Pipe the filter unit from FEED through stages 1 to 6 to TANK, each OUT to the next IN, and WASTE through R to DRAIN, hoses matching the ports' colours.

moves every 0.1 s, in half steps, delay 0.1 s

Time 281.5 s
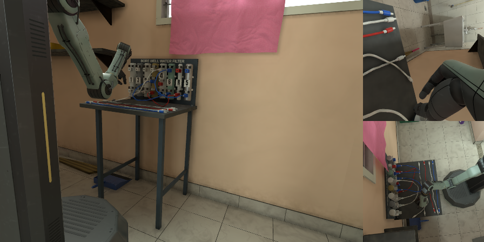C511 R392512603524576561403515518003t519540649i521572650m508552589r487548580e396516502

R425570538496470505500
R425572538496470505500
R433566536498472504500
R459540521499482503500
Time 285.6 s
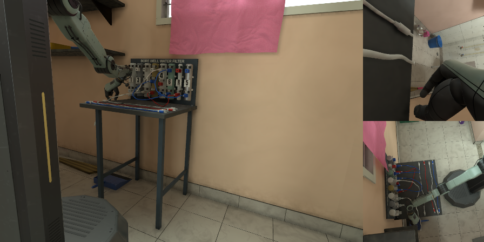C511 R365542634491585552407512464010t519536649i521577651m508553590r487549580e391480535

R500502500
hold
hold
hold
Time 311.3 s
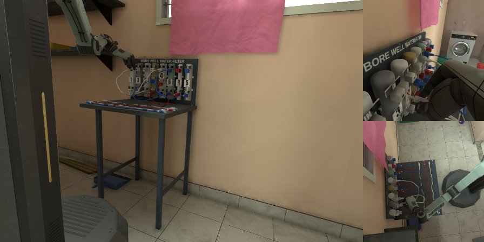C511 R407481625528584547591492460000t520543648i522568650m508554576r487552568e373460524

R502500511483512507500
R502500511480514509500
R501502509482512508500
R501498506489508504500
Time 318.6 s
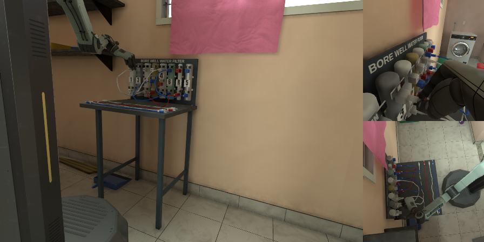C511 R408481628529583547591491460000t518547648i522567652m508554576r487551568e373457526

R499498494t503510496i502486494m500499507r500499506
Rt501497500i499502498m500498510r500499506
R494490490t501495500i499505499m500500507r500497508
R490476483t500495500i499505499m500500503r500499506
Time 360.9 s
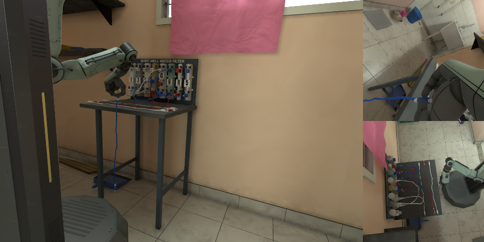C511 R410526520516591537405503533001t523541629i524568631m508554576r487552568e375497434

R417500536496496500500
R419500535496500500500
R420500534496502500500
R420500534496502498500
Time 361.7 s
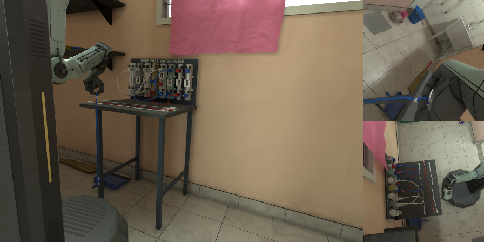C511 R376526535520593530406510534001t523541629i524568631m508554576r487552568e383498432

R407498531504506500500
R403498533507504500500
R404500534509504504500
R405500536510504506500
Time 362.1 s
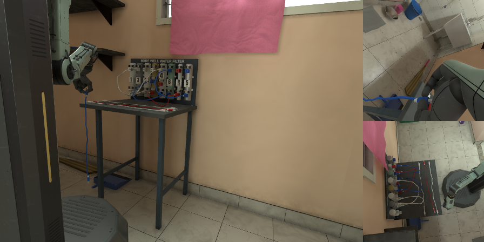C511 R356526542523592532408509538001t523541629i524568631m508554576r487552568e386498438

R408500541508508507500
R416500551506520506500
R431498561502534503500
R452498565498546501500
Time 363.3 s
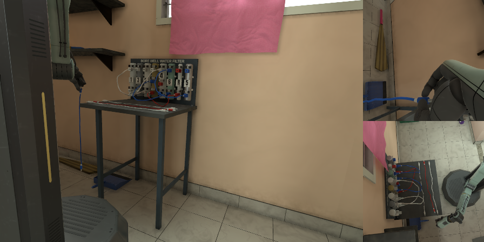C511 R337525576543590505481503598001t523541629i524568631m508554576r487552568e365492476

R547492549502558496500
R549492548505558493500
R541492539505550493500
R523494519504528495500
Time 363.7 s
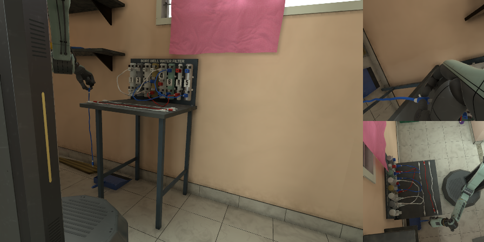C511 R347523586545589488525501597001t523541629i524568631m508555576r487552568e359484490

hold
Rt499506497r500500499
Rt499504498i501496497
Ri501496498m500499501r500500501
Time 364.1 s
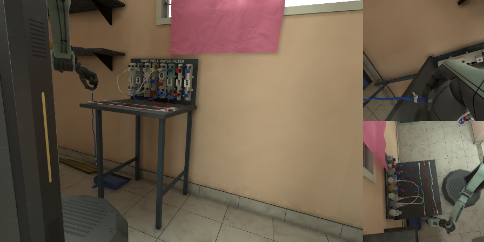C511 R349523587545588486532499595001t523541629i524568631m508555576r487552567e359484491

Rm500499502r500499502
Rt500503499m500499503r500499503
hold
R515502494
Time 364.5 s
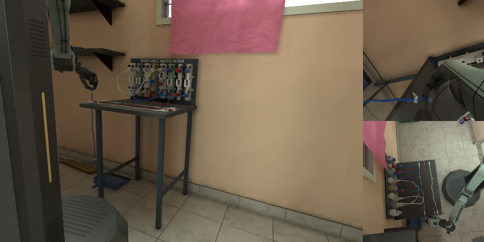C511 R349523587545588486532499595001t522541629i525568631m508553578r487551570e359484491

R538504485504500500500
R563506473509502499500
R582504462511502498500
R591506457510502497500t500504498
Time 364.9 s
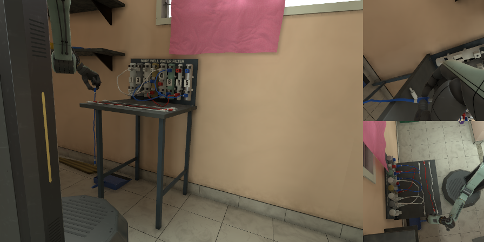C511 R359524583545589489532495594001t522541629i525568631m508553579r487551570e366490481

R593508458511502496500
R593508460510502494500t501505497i501495497m500500499r500500499
R593508460510502494500t501506498i501494497m500501498r500501498
R592508459510502494500
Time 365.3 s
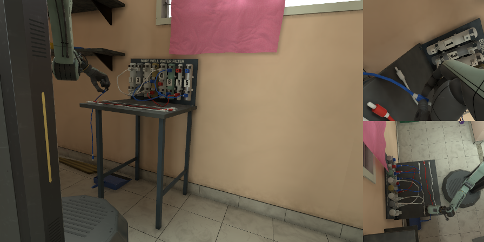C511 R379525574547588496533487593000t522541629i525568631m508553578r487551570e377496466

R591508457510502494500t501507497i501493496m500500498r500501498
R590508460509502492500
R589508462509502492500m500500499
R587508463508502493500
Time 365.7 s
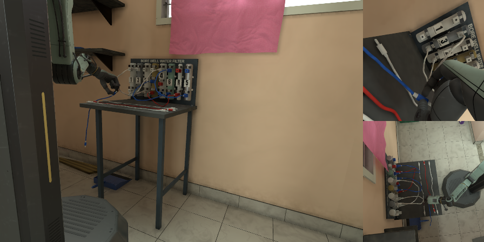C511 R399527565551586502534478592001t523541629i525568631m508554576r487552567e383498450

R587510463506500494500
R586510464503500494500
R583510468
R583510471
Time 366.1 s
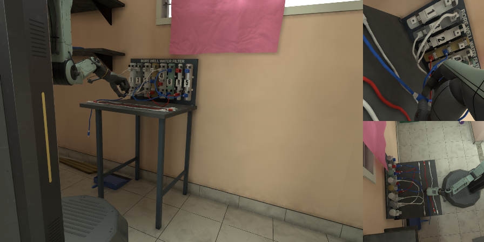C511 R418529557554584505533474591001t523541629i525568631m508554576r487552567e384498439

R582512474496500498500
R580512475
R577512477497500499500
R575512478
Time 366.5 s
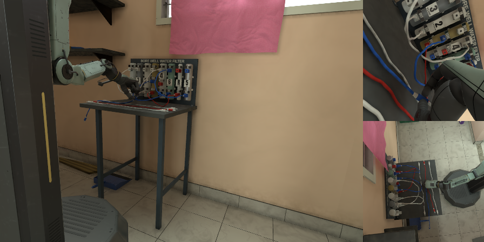C511 R436531551554584503533476591001t523541629i525568631m508554576r487552567e382498436

R576512479497502499500
R574512480
R572512481498502501500
R566514483497502502500
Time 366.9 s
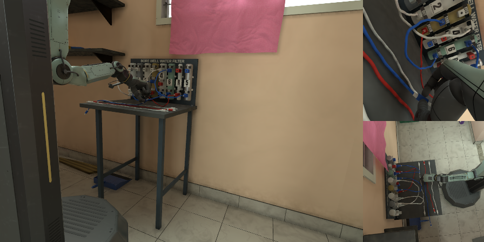C511 R453534547553585501534478592001t523541629i525568631m508554576r487552567e381498438

R558514485494502501500
R549514488493500504500
R543512491491500505500
R539514491491500505500
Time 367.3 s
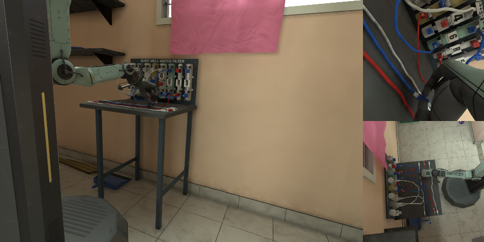C511 R465538543551586497535483592001t523541629i525568631m508554576r487552567e384498444

R537512492491500505500
R527510494493498504500t500507497i501494497
Rt500505497i501496498
R502502499t500504498m500500501r500499501
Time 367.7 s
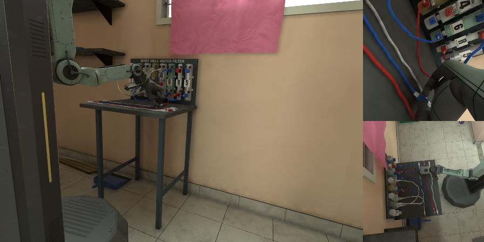C511 R471540542548588493534489593001t523541629i525568631m508554576r487552567e386498447

R500500500500502500500m500499502r500499502
Rm500499503
Rr500499502
R500502500497500502500
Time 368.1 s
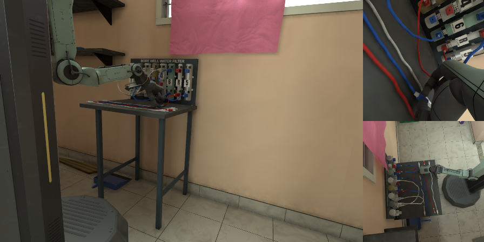C511 R472540542547588492535489593001t523541629i525568631m508553578r487551569e386498448

R503504501492500502500
R506508499490500503500
R507508500490500503500
R504506500492500502500
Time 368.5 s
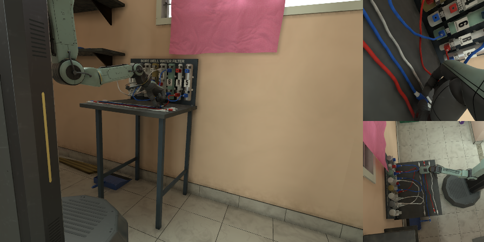C511 R472541541546588488535495594001t523541629i525568631m508553579r487550570e389498450

R502502499497500502500
hold
hold
Rm500500501r500500501
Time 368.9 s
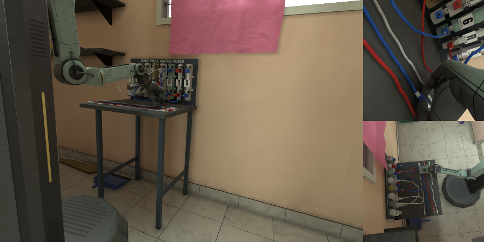C511 R473542541545588486535498594001t523541629i525568631m508553579r487550570e389498451

Rt500503499i500498499m500500502r500500502
Rt499499499i499503499m500499505r500499505
R500498500t500495500i499508500m500499509r500499507
R500496500t500494500i499509500m500500504r500499506
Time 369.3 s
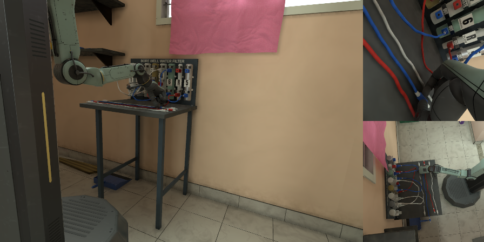C511 R473542541545588486535498594003t522540629i524571630m508552585r487549575e389498451

R500490500m500500503r500499504
R498484501m500501503
R488468495m500500504r500500501
R476452486498498501500m499501504
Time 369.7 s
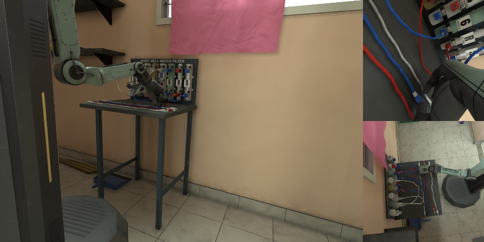C511 R472538541545588486535497594011t523535629i524578631m508552589r487548579e389498451

R461446476498492504500
R448448465499484505500
R441452458499478505500m500500499
R436456454499474505500
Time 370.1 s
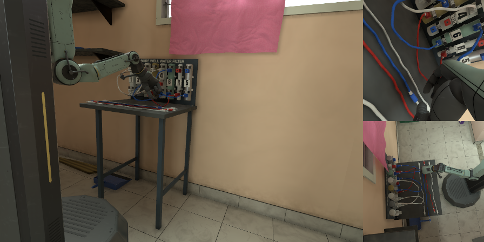C511 R461526534544589490524499597012t523535629i524578631m507553591r487548580e384498444

R435456452499472505500
R438458457499472505500
R462474474499482503500
hold
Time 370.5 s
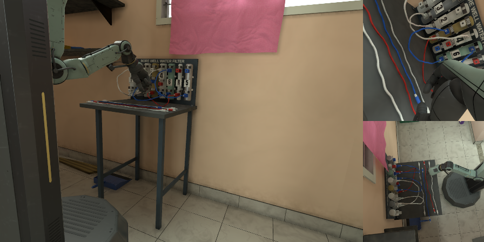C511 R449518526543590498506499600012t523535629i524578631m507553590r487548580e377498436

hold
hold
hold
R499500498t500497505i498505507
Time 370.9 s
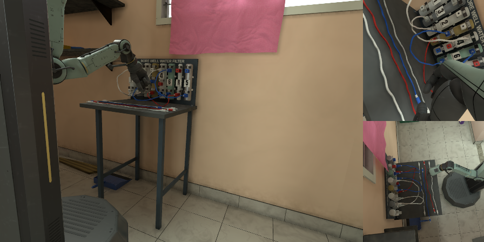C511 R449518526543590498506500600012t523535629i524578631m507553590r487548580e377498436

Rt500484515i496519517
Rt499467519i496536518
Rt499461513i499535510
Rt499469503i501525500
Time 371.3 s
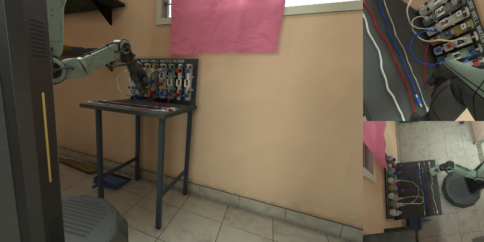C511 R449518526543590498506500600062t522503649i519614651m507553590r487549580e377498436

Rt498485499i501511498
Rt498494499i500504499
hold
R495498503501500502500t499503501i499498501
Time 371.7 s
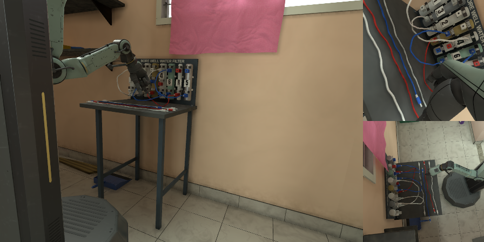C511 R449518526543590498506500600082t520488648i520625649m507553590r487549580e377498436

R475492517504502507500t500506501i500495501
R450486533507502512500t500509501i500492501
R424480548508504518500t500510500i500492500
R407476558510506522500t500510500i500494499
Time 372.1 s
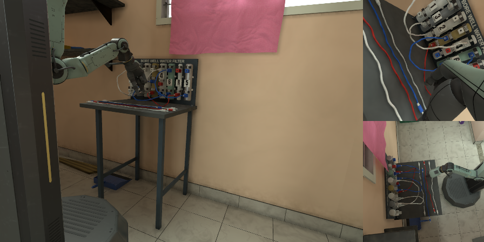C511 R438515533535594501508496600067t520497649i520614652m507553590r487548580e379498436

R401474564511506524500t500511500
R401474564511506526500t500511500i500495499
R401474564509506527500t500511500i500493500
R399476565509506527500t500510500i500490500
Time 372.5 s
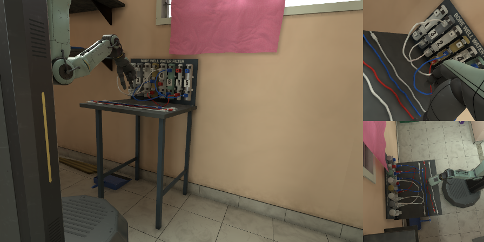C511 R416510547518598507515491598050t520511649i520606650m507553590r487548580e383498442

R399476565509506527500t500510500i500489500
R399476565507504528500t500509500i500489500
R402476566505504529500t500509500i500489500
R402476566505506529500t500509500i500489500
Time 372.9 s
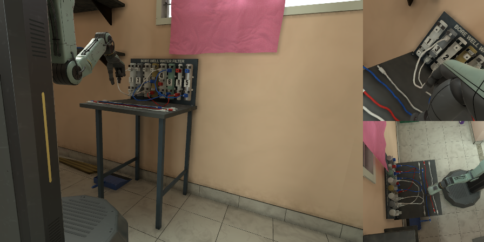C511 R393505562498599511521489597031t520522649i520592650m507553590r487549580e385498453

R400476567503508529500t500509500i500489500
R400476567503506529500t500510500i501489500
R400476567503506529500t500502499i500496499m500500499
R402476566500506528500t501506498i501492498m500500497r500500498
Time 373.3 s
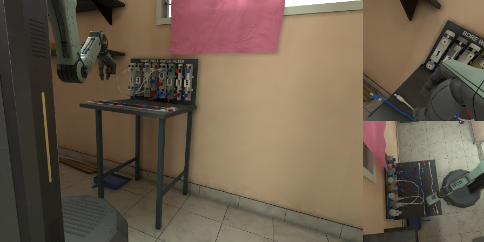C511 R370499577479597514528493596015t520533649i521580650m508553590r487548580e383496468

R402476566498506529500t500501500i500498500m501500500r500500501
R407478563499506526500t500499500i499500500r500500501
R442486540500504516500t500503500i500497500m500500499r500500499
Rt500501500i500500501m499500500r500499500
